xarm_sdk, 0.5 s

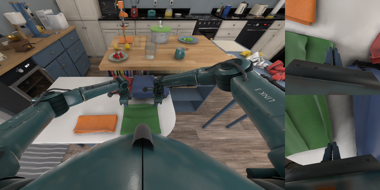R 512 -96 836, -1 1 -100, 100 1 -1, 4. L 504 115 837, -2 -1 -100, 100 0 -2, 5. Base. Head 0 49. Camera 107 0 1401, 66 0 -75, 0 -100 0
right.set_servo_cartesian([512.1, -96.2, 836.0, -179.3, -0.3, 90.4])
right.set_gripper_position(33)
left.set_servo_cartesian([503.8, 115.2, 837.4, -178.9, 0.4, 90.1])
left.set_gripper_position(35)
base.move(0.0, 0.0, 0.0)
head.move(0.1, 48.8)

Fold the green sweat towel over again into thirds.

right.set_servo_cartesian([481.1, -96.2, 879.8, -187.0, -0.2, 90.5])
right.set_gripper_position(0)
left.set_servo_cartesian([473.2, 115.7, 880.5, -186.8, 0.4, 90.0])
left.set_gripper_position(0)
base.move(0.0, 0.1, 0.0)
